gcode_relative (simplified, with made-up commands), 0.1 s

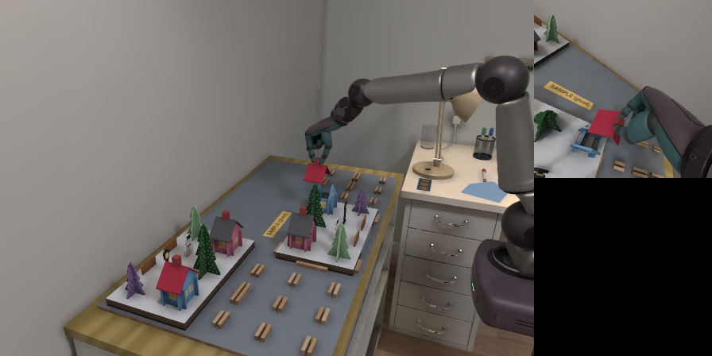R 612 -114 182, 2 0 -100, 100 -9 2, 4, tips 14 31 124, 16 55 126, 7 44 64, -10 42 57, -22 41 52. Base. Camera 282 1044 631, 36 -85 -39, -92 -39 0

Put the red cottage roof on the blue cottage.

G91 G1 X-3.6 Y1.6 Z-7.4 A0.0 B-0.2 C0.7 S0.0
